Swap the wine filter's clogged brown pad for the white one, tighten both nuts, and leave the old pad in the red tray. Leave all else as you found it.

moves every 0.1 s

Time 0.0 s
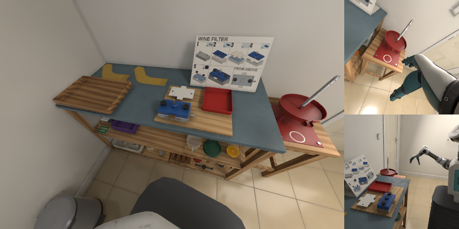C551 R659595282500600500544500590096t515488623i521606624m504606625r487607622l472604602e614581197 E526544

R499498500
hold
Ri501500500r500489501l500498501
R498498499i502500500m501500500r500458494l502476507
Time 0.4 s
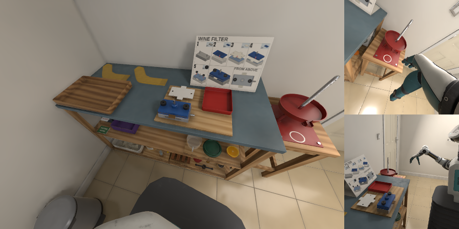C551 R659595282500600500544500590096t515488623i521606624m504606625r487604622l472604603e614582197 E526544

Rm502500500r502437467l506446496
Rm502500500r503451448l507440468
Ri501500500r502479458l505464455
Rl501490466
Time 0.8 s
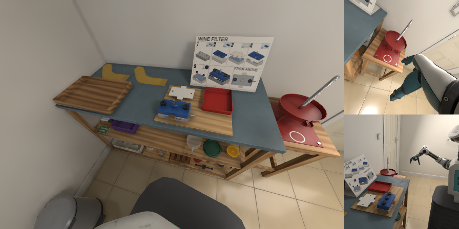C551 R659595282500600500544500590096t515488623i523605624m506606625r490539572l479538569e614581197 E526544

hold
Rr500500498l500502495
R499496500r500500498l500501497
R499491500r500500498l501500498e499496501
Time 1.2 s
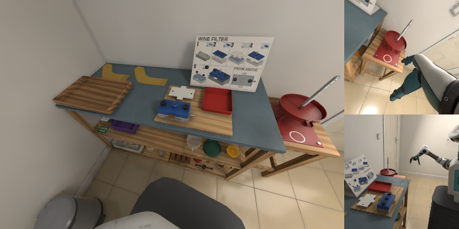C551 R659595282500600500544500590096t515488623i524605624m506606625r490539569l478539560e614581197 E526544

R499485499r500500498e498492503
R498478499501500499500e496486504
R498474499e495485507
R498469500r500501499e496482510
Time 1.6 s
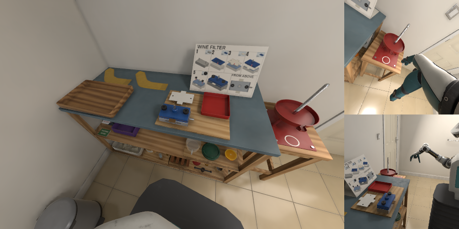C549 R661595285500600501544499590096t515488623i524605624m506606625r490539567l479539560e614585202 E526544

R499469500e496482511
R498473500e496482509
R499475500e496481507
R499475499e496480506
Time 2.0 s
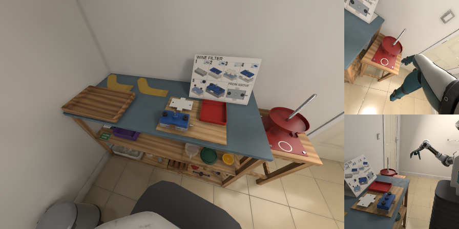C548 R663595289500600501544499590096t515488623i524605624m506606625r490540567l479539560e614588209 E526544

R499474500e496479506
R498474500e496478505
R498474500e496478505
R498476499e497478504
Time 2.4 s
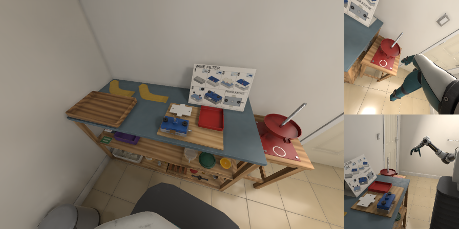C546 R664595292500600501544499590096t515488623i524605624m506606625r490540567l479539560e614590214 E526544

R498477500e497479503
R499477500e497478503
R499476500e497477503
R499475499e498476503
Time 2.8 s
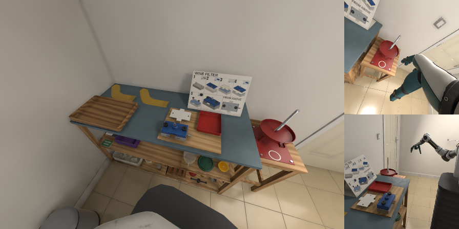C545 R665597294500600501544499590096t515488623i524605624m506606625r490540567l479539560e614592218 E526544

R498475500500500500500e498477503
R498477500e498478502
R498477500e498478502
R499478499e498478501
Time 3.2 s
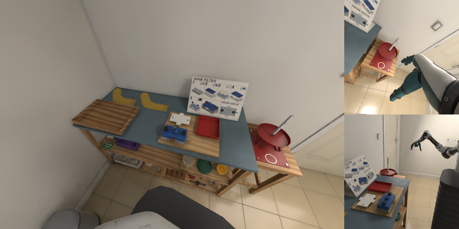C544 R666597295500600500544500590096t515488623i524605624m506606625r490540567l479539560e614592220 E526544

R499478500e499478501
R499480500e498478500
R498484500500500500500e498480498
R498490500e499486498
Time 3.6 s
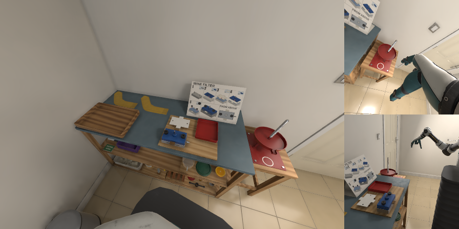C544 R666599296500600500544500590096t515488623i524605624m506606625r490540567l479539560e614593221 E526544

hold
hold
hold
hold
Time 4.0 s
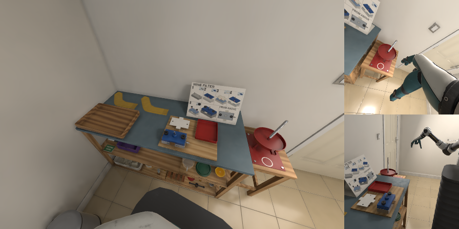C544 R666600296500600500544500590096t515488623i524605624m506606625r490540567l479539560e613593221 E526544

hold
hold
B500502505
B499506515
B498510528
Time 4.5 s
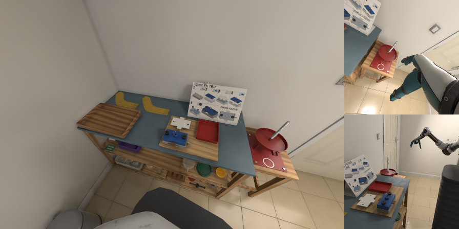C544 R666600296500600500544500590096t515488623i524605624m506606625r490540567l479539560e613592222 E526544

B496514539
B495518550
B495522559
B494525567
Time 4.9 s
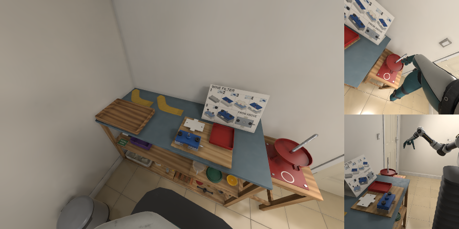C544 R666600297500600500544500590096t515488623i524605624m506606625r490540567l479539560e613593222 E526544

B493527574
B492529579
R498497498 B492529581
B492530582
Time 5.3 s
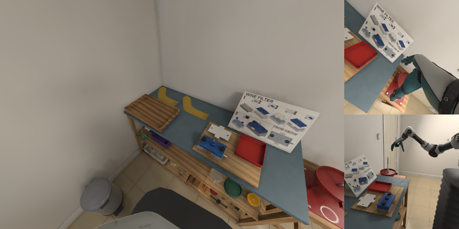C544 R666600296500600500544500590096t515488623i524605624m506606625r490540567l479539560e613592221 E526544

B492529581
B493528577
B493526573
R499498499500500500500 B494524566
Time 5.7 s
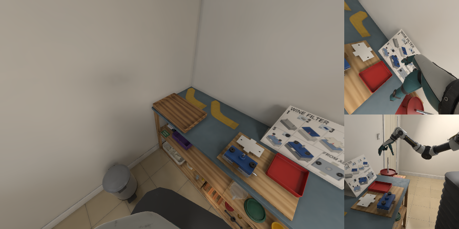C544 R666600296500600500544500590096t515488623i524605624m506606625r490540567l479539560e614592220 E526544

B495521557
B496517547
B497513537
B498509524
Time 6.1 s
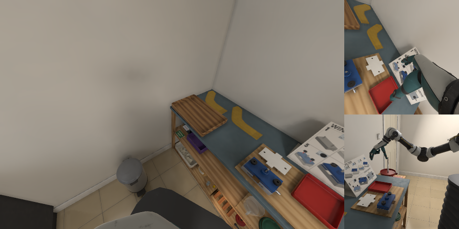C544 R667599296500600500544500590096t515488623i524605624m506606625r490540567l479539560e614592220 E526544

B499505512
hold
hold
hold
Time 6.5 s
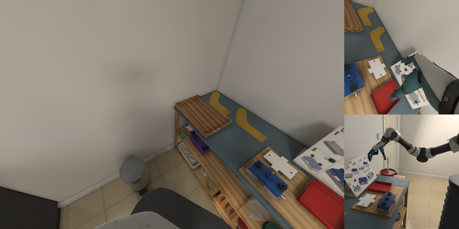C544 R667600296500600500544500590096t515488623i524605624m506606625r490540567l479539560e614592221 E526544

hold
hold
E497500
E480502
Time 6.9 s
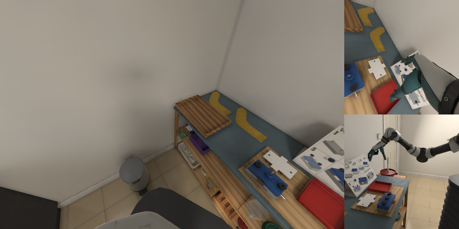C544 R666599296500600500544500590096t515488623i524605624m506606625r490540567l479539560e613592221 E526544

E451504
E417507
E386509
E363511
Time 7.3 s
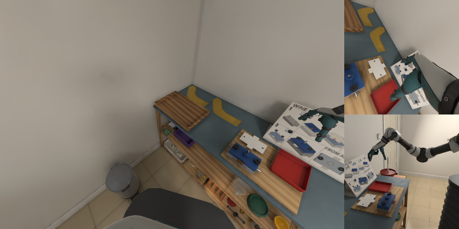C545 R643599339500600500518500598096t515488623i524605624m506606625r490540567l479539560e612592253 E510546

E350512
R499498499 E350513
E364512
E388510
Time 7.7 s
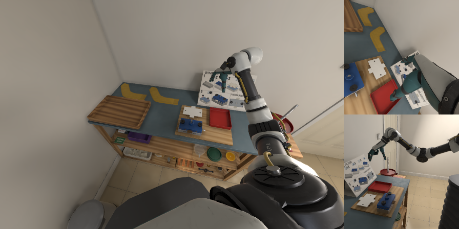C548 R554598403500600500458500591096t515488623i524605624m506606625r490540567l479539560e579591315 E475549

E421506
hold
hold
hold
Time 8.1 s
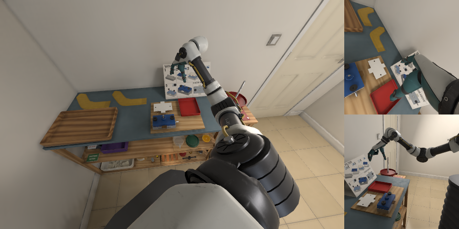C550 R507598412500600500435500576096t515488623i524605624m506606625r490540567l479539560e554591334 E460550

hold
hold
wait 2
R498506494500508500500t500510501i500486501m500489500
R496515489500516500500t500512501i500485501m500488500
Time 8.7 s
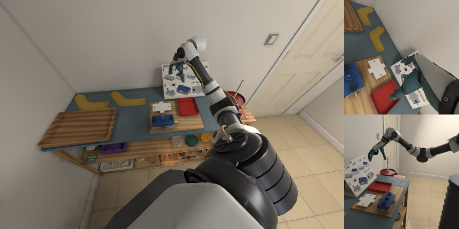C550 R505598412500600500437500577096t515490624i524601625m506603625r490540567l479539560e554591333 E459550

R495521485500521500500t500514501i500488500m500488500
R495521486500522500500t500512500i500489500m500488500
R495520486500522500500t500512500i500488500m500488500
R495521486500521500500t500512500i500490500m500488500
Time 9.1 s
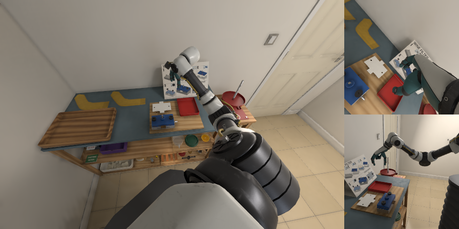C550 R504607407499600500461500592062t515508624i524583626m506586625r490540567l479539560e553600328 E459550

R495521486500521500500t500504500m500495500
R496522486500522499500t500503500m500495500
R496521487500522499500t500503500
R495521486500521499500t500504500i500497500r500500499
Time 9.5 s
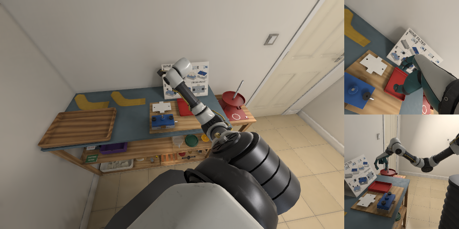C550 R502616402500600500488500599049t515514624i524578625m506578625r490540567l479539560e545610322 E459550

R495521486500521500500t501516498i499491499m500492498r500500497l500501498
R495521486500521500500t500501500i500501500m500499500r500500499l500501500
R496521486500522499500i500503500m500502500r500500501
R495521486500522499500l500500501
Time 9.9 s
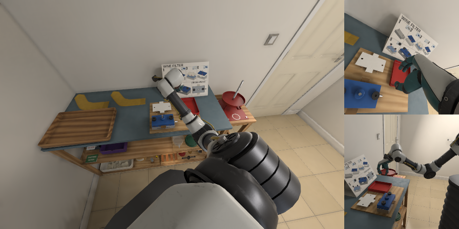C550 R501624398499600500517500599042t515519624i523576625m506576625r490540566l479540559e535617315 E459550

R495521486500522499500t500497500
R495521487500521500500
R496521487500521500500
R496521486500521500500
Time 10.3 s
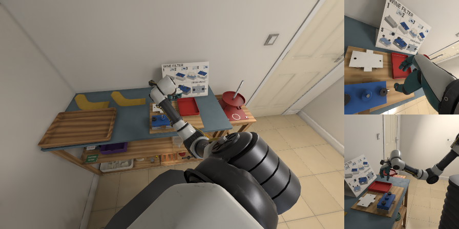C550 R499633393499600500544500590046t515517624i523577625m506578625r490540566l479540560e525622309 E459550

R495521486500522500500
R495521486500522500500
R495521487500521500500
R496521487500521499500
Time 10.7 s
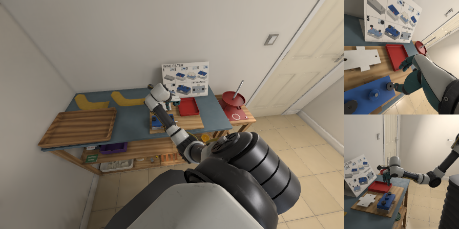C550 R498641388499600501567500574046t515516624i523577625m506578625r490540566l479540560e518623304 E459550

R496521486500521499500
R496519487500520500500
R497512491500514500500
hold
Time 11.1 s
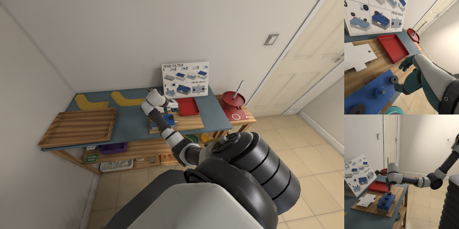C550 R496649384500600501584500555046t515516624i523577625m506578625r490540566l479540560e513624302 E459550

hold
hold
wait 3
R499497497
hold
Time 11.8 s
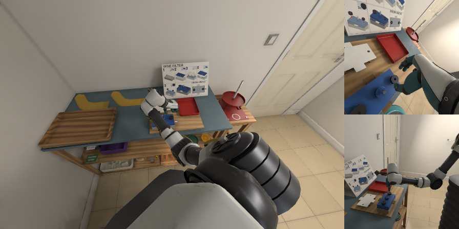C550 R496649384500600500584500554046t515516624i523577625m506578625r490540566l479540560e512624302 E459550

hold
hold
R500505497500506500500
R501512496500513500500
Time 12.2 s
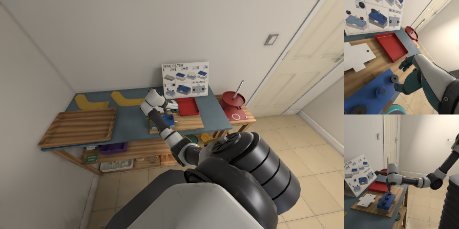C550 R496650383500600500586500550046t515516624i523577625m506578625r490540566l479540560e512624302 E459550

R501516495500517500500
R501516495500517500500
R500515496500517500500
R500514497500517500500
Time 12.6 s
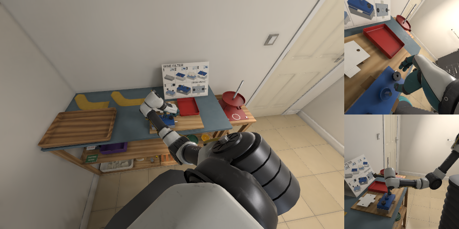C550 R497657382500600500596500529046t515516624i523577625m506578625r490540566l479540560e509622303 E459550

R500513498500517500500
R500512499500516500500
R500507499500514500500
R500502499500511500500
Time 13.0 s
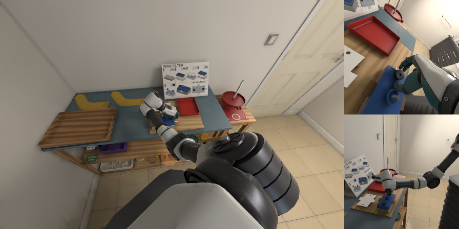C550 R497662382500600500600500510046t515516624i523577625m506578625r490540566l479540560e507619307 E459550

hold
hold
hold
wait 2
R500498499t500512500i500488500m500489500
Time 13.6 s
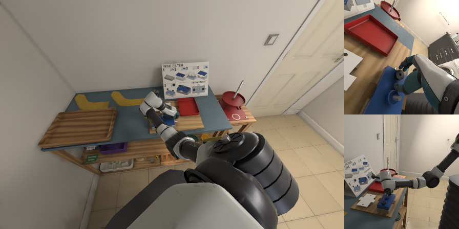C550 R497662382500600500600500506045t515517624i523576625m506577625r490540566l479540560e506618308 E459550

hold
Rt500512500i500488500m500488500
Rt500500499i500500499m500502499r500500499
Rt501511496i499495497m500499498r500500498l500500498
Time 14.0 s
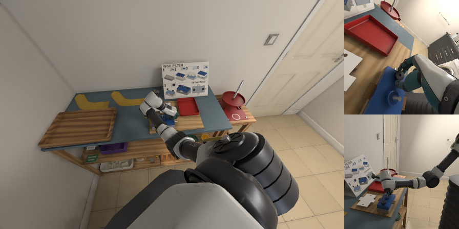C550 R497661382500600500600500506028t515526624i524569626m506568625r490540566l479540560e506618308 E459550

Rt502522492i498490496m500494496r500500497
R500498499500489500500t501512496i499493498m500496498r500500497l501500497
R501498500500469501500t502512497i499490498m500495499r500500497
R501498500501451501500t502515496i499488497m500493498r500500497l501501498
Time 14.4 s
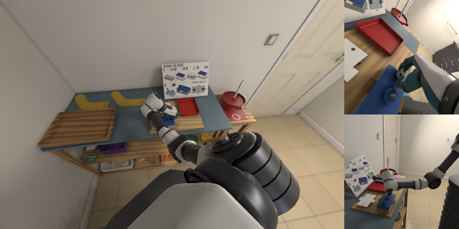C550 R497662382500600499595501530024t514529623i524569625m506567624r490540562l479540556e508621305 E459550

R501498500501444501500t503518495i499486497m500492498r500500497l501500498
R500498500501442500500t504522492i498485496m500491497r500500497l500500498
R499498500501442500500t504519494i498488497m500493498l500500498
R499498500501442500500r500501497l500500498
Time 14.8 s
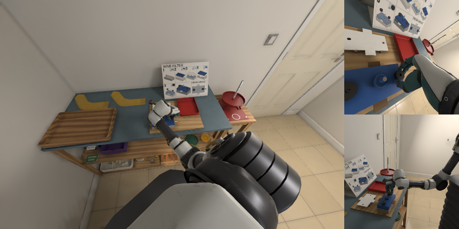C550 R497662382500600500549500587024t514528623i524568625m506566624r490540559l479540554e522629294 E459550

R498498500501442500500t504521493i498487496l500501498
R498498500500443500500m500493497l500501498
R497498499500442500500t504520494i499488497m500493498r500501499
R497498499500442501500t504523492i499486496m500492497l500501499
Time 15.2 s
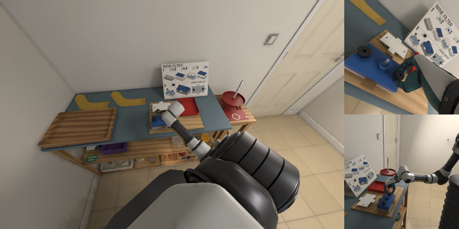C550 R497662382501600500476500597024t514528623i524568625m506566624r490541557l478541551e544628292 E459550

R497498498500442501500t504519494i499488497m500493498r499501499
R497498498500444501500t505523492i498486496m500491496r499502499
R497498498500447501500t506526491i498485496m500489496
R497498497499449501500t507529489i498483495m500488495
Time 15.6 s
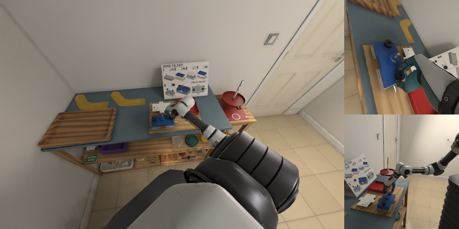C550 R496661382501600501418500557023t513528623i524567625m506566624r490543556l478542551e561618302 E459550

R497498497499449501500
R497498497499451501500i498484495
R497498496499465501500t508530488
R498498496499481500500
